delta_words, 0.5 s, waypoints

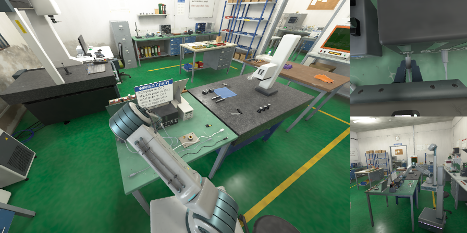R -166 699 610, -19 90 39, 89 0 46, 11. Base. Head -10 42. Camera 748, 0 67 74, 100 0 0

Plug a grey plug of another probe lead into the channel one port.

R left 9 away 16 tipaway 2 tipleft 1 close 11 B500500500
